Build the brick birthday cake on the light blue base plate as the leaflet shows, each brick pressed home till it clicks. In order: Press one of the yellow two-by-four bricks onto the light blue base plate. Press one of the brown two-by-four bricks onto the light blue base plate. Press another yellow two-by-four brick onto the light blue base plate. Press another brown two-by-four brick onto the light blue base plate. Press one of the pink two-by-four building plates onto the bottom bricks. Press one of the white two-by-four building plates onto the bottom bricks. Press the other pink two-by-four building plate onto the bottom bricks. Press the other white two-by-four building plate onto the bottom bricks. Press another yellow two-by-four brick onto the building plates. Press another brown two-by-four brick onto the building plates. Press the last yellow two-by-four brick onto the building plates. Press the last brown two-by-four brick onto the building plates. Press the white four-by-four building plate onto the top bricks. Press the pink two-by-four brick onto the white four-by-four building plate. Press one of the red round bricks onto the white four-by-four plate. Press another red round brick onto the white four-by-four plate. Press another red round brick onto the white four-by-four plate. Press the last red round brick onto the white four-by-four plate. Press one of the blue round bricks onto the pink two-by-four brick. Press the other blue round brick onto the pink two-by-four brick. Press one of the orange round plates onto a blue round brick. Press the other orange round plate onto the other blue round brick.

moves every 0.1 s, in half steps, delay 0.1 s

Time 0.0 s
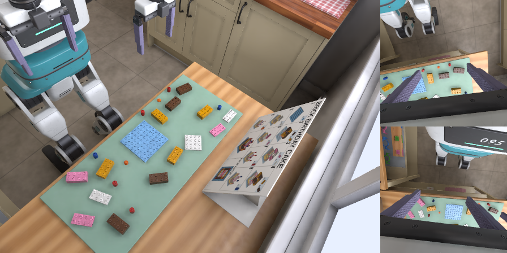C556 R421636385500600500565500576128e362582341 L488655436500600500565500576128e492600510

hold
B505500502
B517500509
B533500516
B545501522
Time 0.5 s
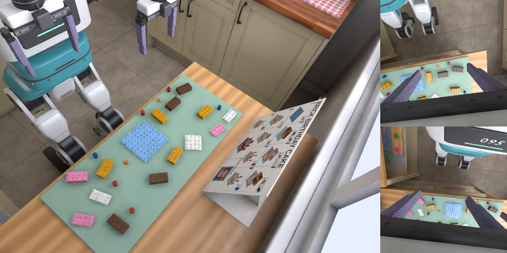C556 R428635382501600500563500578128e370582336 L493655435500600500563500578128e496600508

B551501525
B551501525
B543501522
B530501515
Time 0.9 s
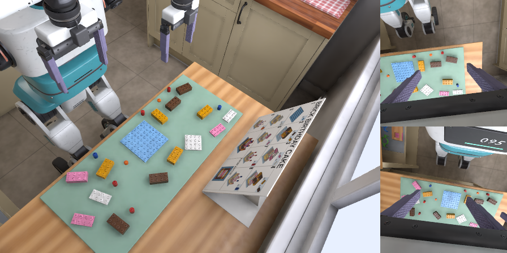C556 R448636373500600500558500582128e390582325 L510655430500600500558500582128e505600504

B514500507
hold
hold
hold
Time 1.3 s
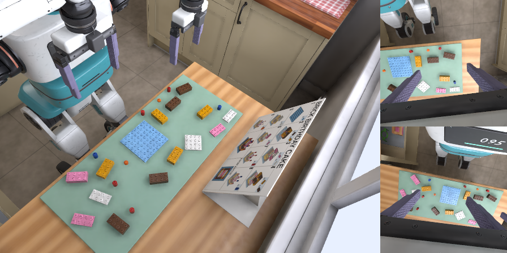C556 R453636371500600500556500583128e400582320 L514655429500600500556500583128e510600503

hold
hold
hold
R500514493500508500460 L501510502500492500460
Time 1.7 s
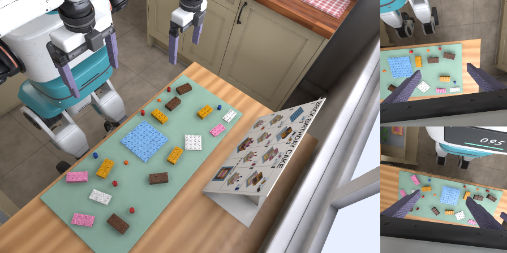C556 R453636371500600500556500583128e400582320 L514655429500600500556500583128e510600503

R499528484500516500460 L504524502500484500460
R500546474500526500460 L506538506500474500460
R501560468500532500460 L505548508500466500500
R500566467500536500460e484518479 L504554507500462500460
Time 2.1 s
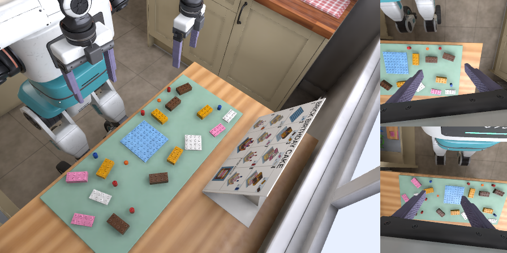C556 R453643367500600500568500573088e398584317 L515661430500600500543500590105e510602504

R500564467500536500460e484514482 L506554506500462500460
R499564469500536500500e486516483 L506552506500464500460
R499566469500536500500e489520483 L507552507500464500460
R500566467500536500500e491522482 L507554507500462500462
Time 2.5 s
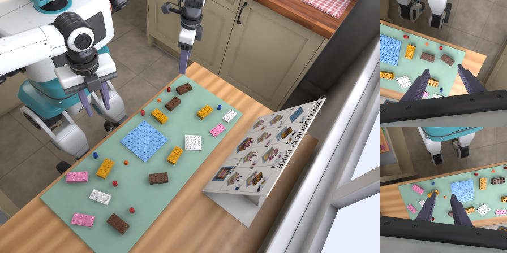C556 R453658360500600500586500552040e395588313 L516673431500600500515500599067e512606506

R500564467500536500500e492520484 L506552506499462498500
R501564468499536498500 L506552506500464500500
R499566469499536498500 L506552506500464500500
R501566468500536500500 L506554506500462500500
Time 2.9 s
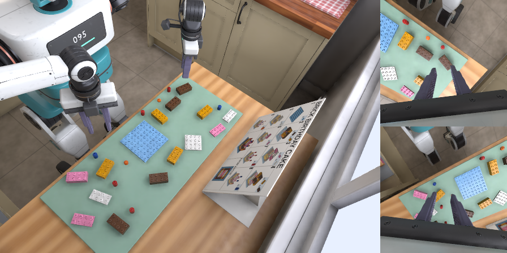C556 R453673353500600500597500526040e394592309 L518685432500600500487500599040e512610507

R501566468500536500500 L504554507500462500500e508528505
R499566469500536500500 L504552507500464500500
R498564468500536500500e501518490 L506550506499464498500
R500564467499536498500 L506546506499466498500e505524504
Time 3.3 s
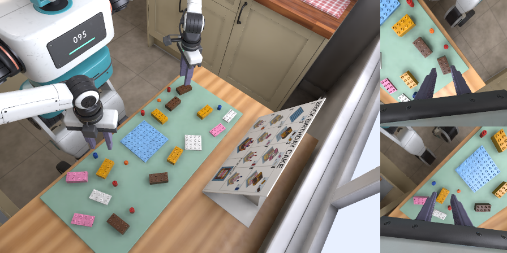C556 R453689345500600501600500495040e394599305 L519698434500600500456500590040e514616507

R501564468497534499500e505532485 L503540505500472500500e508530505
R500560474498532501500e506544480 L502528503500480500500
R499550477500528500500e501538483 L503516501500490500500
R499534484499518498500e498524489 L502506499500496500500
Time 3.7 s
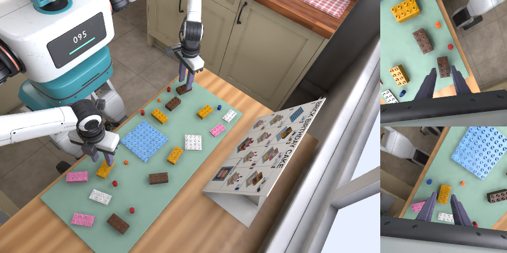C556 R453701339499600500596501473040e395605302 L520704435500600500443500582040e515620508

R501518490499510498500e498518494
R501508497
R500502500
hold
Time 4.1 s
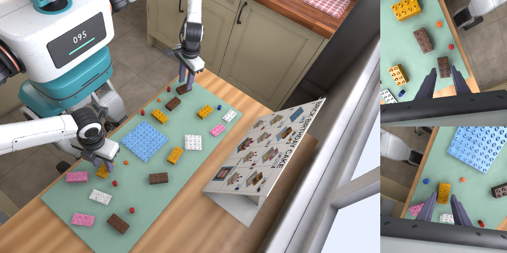C556 R453705338500600500594500466040e394609301 L520705435500600501442500581040e515620507

hold
R501508502
R502516503500502500500
R501516502
R500512500
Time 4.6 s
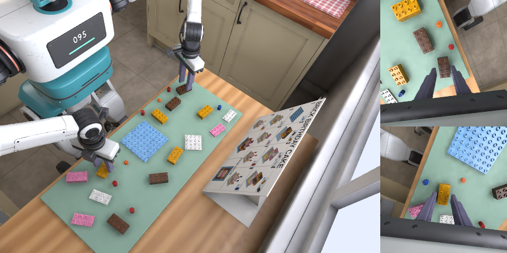C556 R454707338500600500594500466040e396610301 L520705435500600500442500581040e515620507

R500508500
R500504500
hold
R500500500500500500460
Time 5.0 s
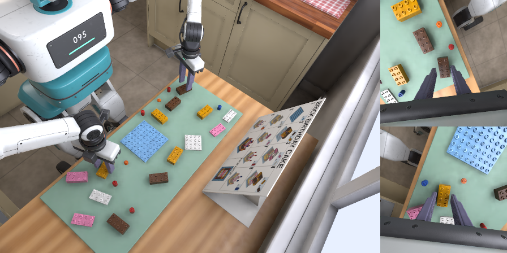C556 R454709338500600500594500466040e396611300 L520705435500600500442500581040e515620507

hold
hold
hold
hold
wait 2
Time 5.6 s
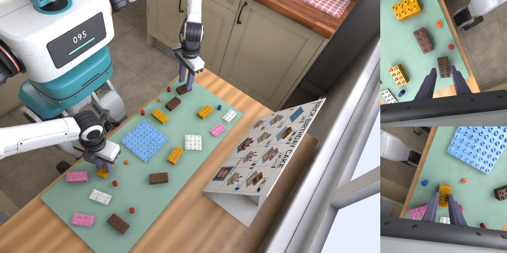C556 R454709338500600500594500466025e396611300 L520705435500600500442500581040e515620507

R501492502500506500500
R502482503500514500500
R505480508500524500500
R510484512500532500500
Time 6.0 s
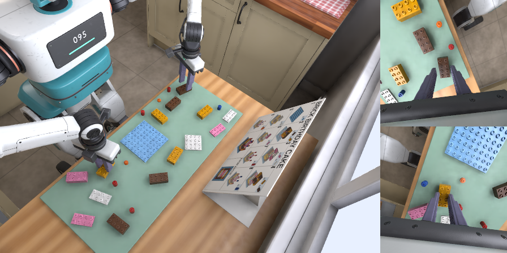C556 R454706339500600500591500459024e396609301 L520705435500600500442500581040e515620507

R514490515500536500500
R515492519500536500500
R515494519500536500500
R516494518500536500500e525486513
